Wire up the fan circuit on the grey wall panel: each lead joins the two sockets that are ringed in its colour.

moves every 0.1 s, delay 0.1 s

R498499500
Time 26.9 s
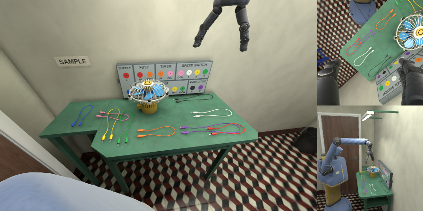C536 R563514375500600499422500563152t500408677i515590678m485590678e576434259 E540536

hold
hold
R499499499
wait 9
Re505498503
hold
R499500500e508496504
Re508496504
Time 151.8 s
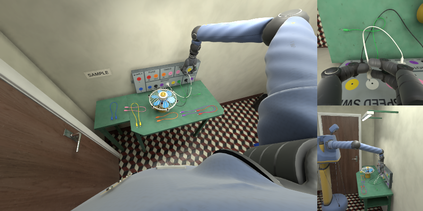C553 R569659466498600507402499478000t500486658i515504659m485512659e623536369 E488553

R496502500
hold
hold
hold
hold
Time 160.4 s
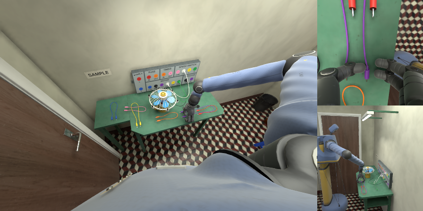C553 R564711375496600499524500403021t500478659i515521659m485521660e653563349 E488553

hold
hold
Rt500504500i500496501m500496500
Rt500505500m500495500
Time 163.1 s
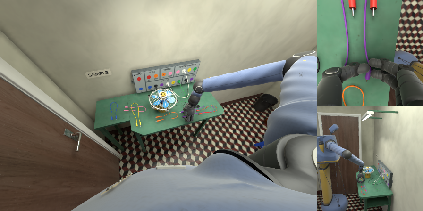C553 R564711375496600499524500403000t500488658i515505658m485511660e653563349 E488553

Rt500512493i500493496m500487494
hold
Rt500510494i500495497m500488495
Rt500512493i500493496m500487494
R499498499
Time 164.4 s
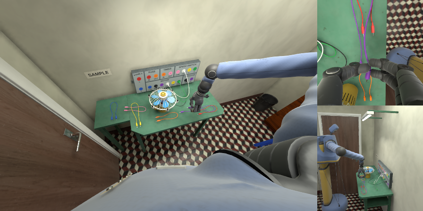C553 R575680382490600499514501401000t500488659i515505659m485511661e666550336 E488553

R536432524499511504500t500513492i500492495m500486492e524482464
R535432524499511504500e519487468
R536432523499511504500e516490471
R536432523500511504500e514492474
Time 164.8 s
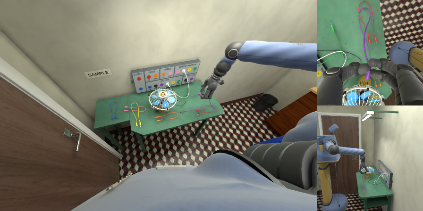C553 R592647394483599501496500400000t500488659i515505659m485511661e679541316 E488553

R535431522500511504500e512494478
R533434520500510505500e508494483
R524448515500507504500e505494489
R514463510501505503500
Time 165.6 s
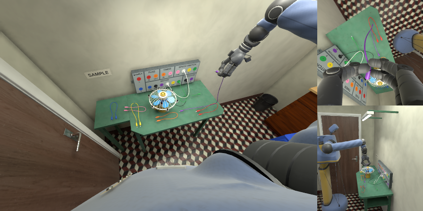C553 R609612406472596506478500403000t500488659i515505659m485511661e685539306 E488553

R507469504501504503500t500506496i500498498m500491496e502487493
R507468504502503504500e502489492
R508466504502503505500e503490490
R508466503501503505500e502489492
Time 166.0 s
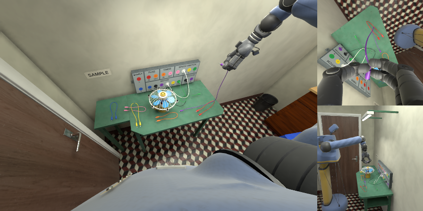C553 R612599408467594510473500404000t500488659i515505659m485511661e685534303 E488553

R507465503501504505500t500507496i500497498e502489492
R506461503502504506500t500506497m500491496e503491490
R505459503503503507500e503493490
R505458502503503507500e503494490
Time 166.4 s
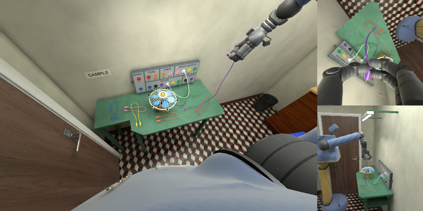C553 R616582411458590514467500406000t500488659i515505659m485511662e687529298 E488553

R506453502503504508500e502493491
R507447503504505509500e502493491
R507443503504505510500e502493491
R508435504505505511500e502495492
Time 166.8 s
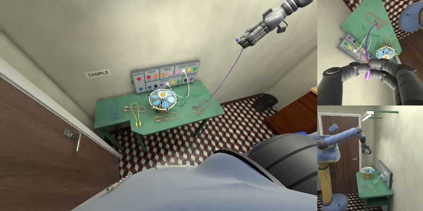C553 R619561413448583522461500408000t500488659i515505659m485511662e688526294 E488553

R509429504506506512500t500507496m500491495e502496492
R509433503506506512500t500508495i500496498m500490495e502498493
R507442502505505510500t500510494i500495497m500489494e501500497
R505456502504504508500t500511493i500494496m500488493
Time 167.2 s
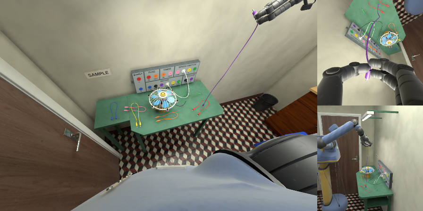C553 R623533415438571533453500412000t500488659i515505659m485511662e688524291 E488553

R502469502503503505500t500512493i500493496m500487493
R496480503503501503500t500513492i500492495m500486492
R490487503502501502500
R483494505e498502507
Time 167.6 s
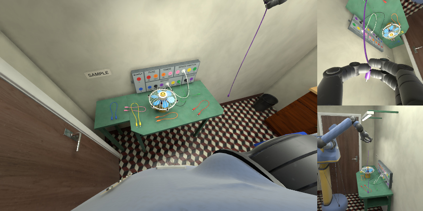C553 R622524417435566537451500413000t500489659i515505659m485511662e688523292 E488553

R478497507e497502510
R476499508e496500511
R478498507t500510494i500494497m500488494
R483498505t500506496i500497498m500491495
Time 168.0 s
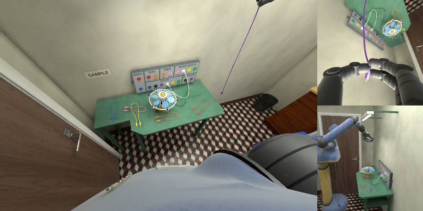C553 R614523420435566537451500413000t500489659i515505659m485511662e687523295 E488553

R486497503i500497499m500491496
R487498502
R486499503
R483498505
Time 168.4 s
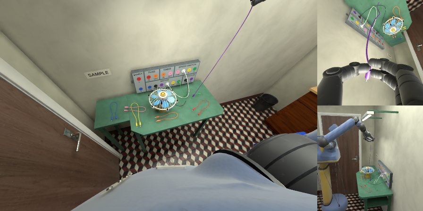C553 R607523423435566537450500413000t500488659i515505659m485511662e685521297 E488553

R480498506
R478498507
R478500507
R481508506
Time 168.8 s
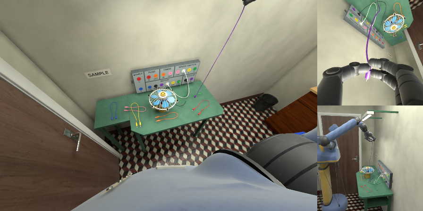C553 R599523427435566537451500413000t500488659i515505659m485511662e683517300 E488553

R485520504
R490528502t500507496i500497498m500490495
R494531500m500491495e506516495
R496529499t500508495i500496497m500490494e506515494
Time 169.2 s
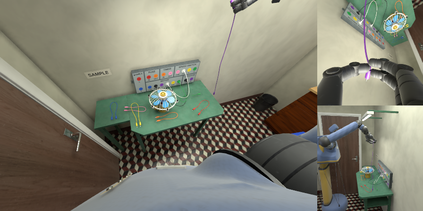C553 R594533428435566537451500413000t500488659i515505659m485511662e684521301 E488553

R498524498t500507496i500497498m500490495e505514495
R498514498m500491495
hold
hold
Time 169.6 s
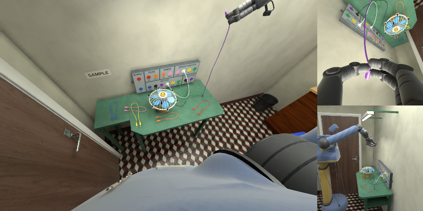C553 R594542429435566537451500413000t500488659i515505659m485511662e685526299 E488553

hold
hold
hold
R500498497
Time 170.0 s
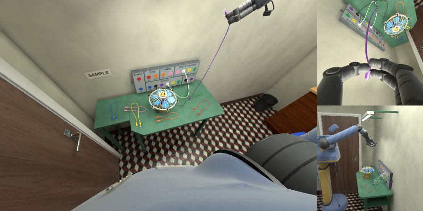C553 R594542429435566537450500413000t500488659i515505659m485511662e686526299 E488553

hold
hold
hold
hold
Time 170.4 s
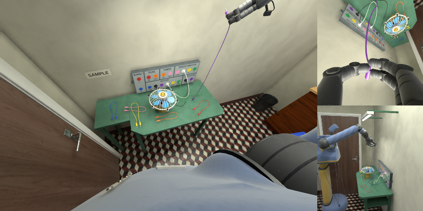C553 R594542428435566537450500413000t500488659i515505659m485511662e686526299 E488553

hold
R493508501498501497500
R487519503496503493500
R479532507493505489500
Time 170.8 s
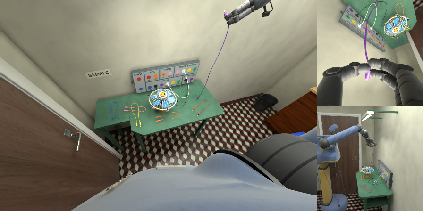C553 R592546429439570536449500414000t500488659i515505659m485511662e684524302 E488553

R474542509491506487500e482474526
R470552511490507485500e476471533
R468556511490508485500t500508495i500496497m500489494e471473539
R467559512490508487500t500510494i500495497m500488494e467477543
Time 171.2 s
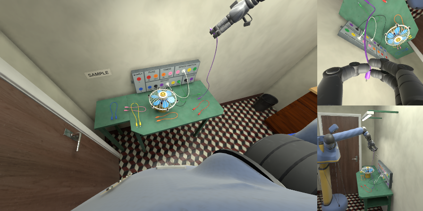C553 R582565433455584531442499419000t500488659i515505659m485511662e677514311 E488553

R468559512491508488500t500511493i500494496m500487493e465481544
R469559512492509490500t500512492i500493495m500486492e463487545
R468558512493509491500t500513492i500492495e461493546
R468559512493508492500t500511493i500494496m500487493e459499546
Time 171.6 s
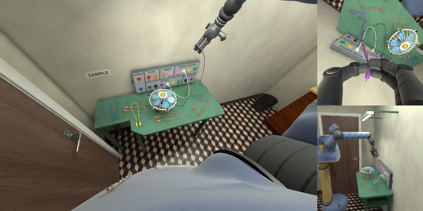C553 R568595440475594523431499428000t500488659i515505659m485511662e658504334 E488553

R468559511494508493500t500509495i500496497m500489494e458506546
R468560511495508495500t500506496i500497498m500491495e459511543
R468559511496508496500t500504498i500499500m500493497
R468559510496508496500
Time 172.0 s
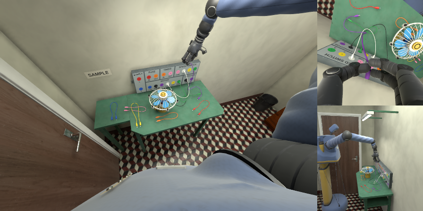C553 R555622445486598517423500436000t500488659i515505659m485511662e639507353 E488553

R467559508496508497500e458525538
R466559506497508498500e460527534
R466559504498507498500e458531533
R466559503498507498500t500504498i500499499e459535530
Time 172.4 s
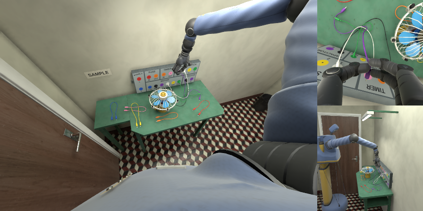C553 R541648447492599512416500445000t500488659i515505660m485511662e621518368 E488553

R465558503499507499500e458537528
R465559503499507499500
R465557503499506499500
R467554502500505499500
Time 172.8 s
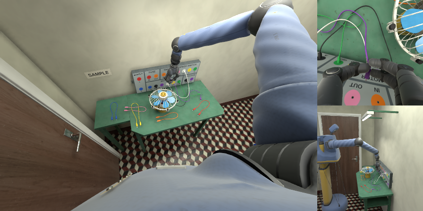C553 R526674449496600509411500454000t500488659i515506660m485511662e602533378 E488553

R470546501501504500500e464535514
R476534499501502500500e473527509
R481522498501500500500e481522506
R487512498e487515504
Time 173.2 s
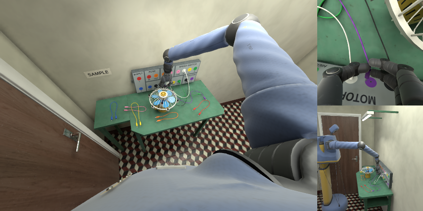C553 R517688448497600509410501457000t500488659i515506659m485511662e592541382 E488553

R493506499
R496503498
hold
R499498499
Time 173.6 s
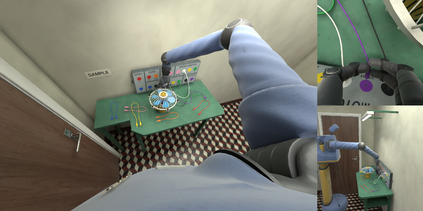C553 R514693448497600509410501457000t500488659i515506659m485511662e589546383 E488553

hold
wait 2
R497499503501498500500
R496499507
R496499508502498500500
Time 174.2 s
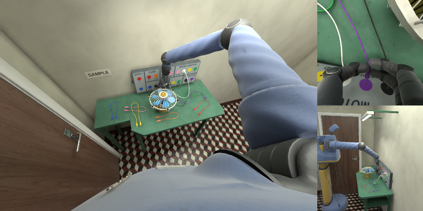C553 R513693450496599510411501455000t500488659i515506659m485511662e588546383 E488553

R497499506
R498500503
R498501502
R498502502
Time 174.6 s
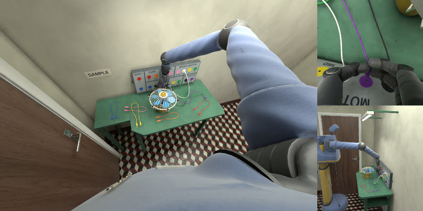C553 R512693452496599511411502454000t500488659i515506659m485511662e587547383 E488553

R498502502
R498499503
R498497504
R498496505
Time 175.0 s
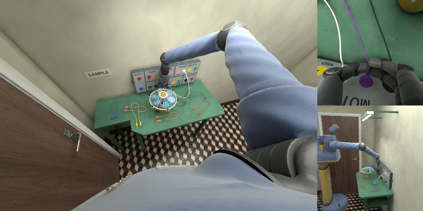C553 R512694454496599511411502454000t500488659i515505659m485511662e585548384 E488553

R497496506m500494496
R497497508
R496497510
R496497510
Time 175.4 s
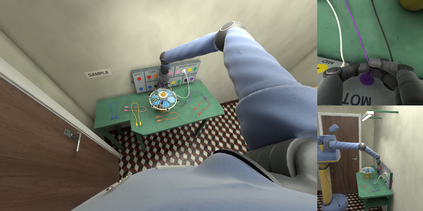C553 R511694456496599511411502454000t500488659i515505659m485512662e583549385 E488553

R496496509
R498497504
R499497501
hold
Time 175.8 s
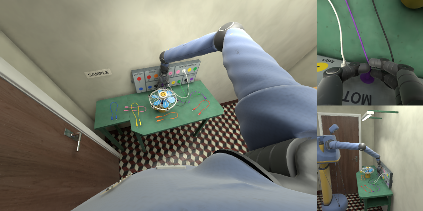C553 R511694457496599511411502454000t500488659i515506659m485511662e583549385 E488553

hold
R499498498
hold
hold
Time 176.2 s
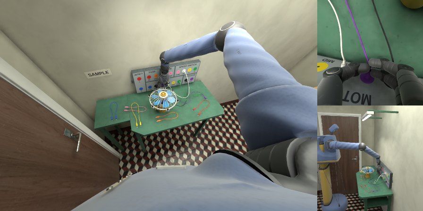C553 R511694456496599511411502454000t500488659i515506659m485511662e584549384 E488553

hold
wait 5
Rt500503498i500499500m500494497
Rt500499499i500504501m500499498
Rt500493500i500511501m500506498
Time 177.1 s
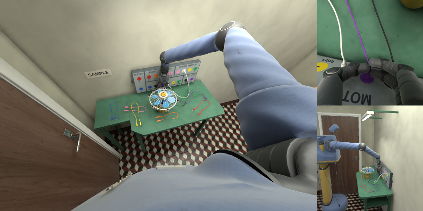C553 R511694456496599511411502454000t500488659i515506659m485511662e584548384 E488553

Rt500490500i500515501m500510499
Rt500491500
hold
Rm500502500
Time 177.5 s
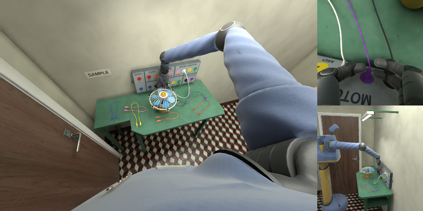C553 R511694456496599511411502454019t500478659i515520660m485520660e584548384 E488553

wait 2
Rt500501500
R500495498
R501488497500499500500
R505483496500497500500
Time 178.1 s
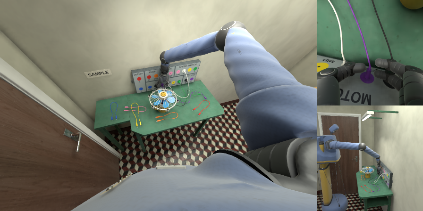C553 R512692455496599511411502454021t500478658i515521660m485521660e585547383 E488553

R517488493500492500500
R529496489500486499500e529503493
R541502487500481498500e537505491
R547505485501477498500e544510487
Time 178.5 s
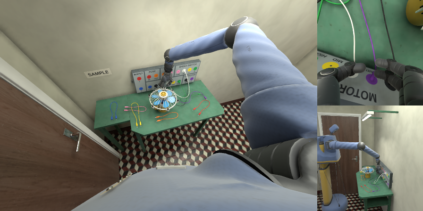C553 R523689452496599511422503438021t500478658i515521660m485521660e597545381 E488553

R552506484501474498500e548507485
R556511480501472498500e552515480
R556507481503472499500
R559510479503473499500
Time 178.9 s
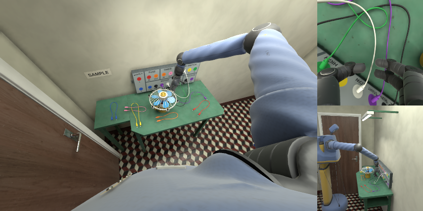C553 R543693447494599511448506415021t500478658i515521660m485521660e613547375 E488553

R561507484502474500500e551511472
R564508488500474501500
R563506493498471501500
R556503497497466500500
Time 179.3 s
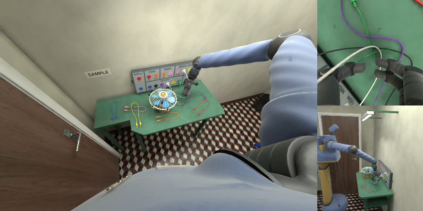C553 R569697441488599510485508402021t500478658i515521660m485521660e635550363 E488553

R545502497498463498500
R537501497499461497500e492489505
R531500497499461497500e489491508
R528499497499462497500e494502505
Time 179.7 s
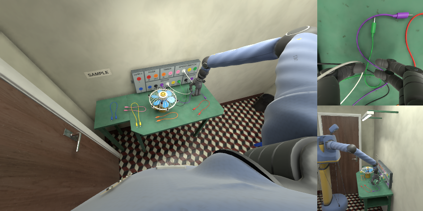C553 R588699440488599500539505408021t500478658i515521660m485521660e639547360 E488553

R527501496500462497500e500512501
R526501497500462497500e501517500
R526500498501462497500e503517499
R526502496501462497500e504517497
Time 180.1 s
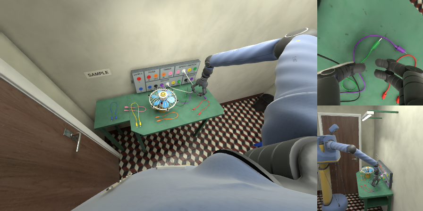C553 R600699440493600495582503443021t500478658i515521660m485521660e640547360 E488553

R525500496501461498500e505515496
R525502495501460498500e504512497
R526501497501461498500
R524503497501463499500
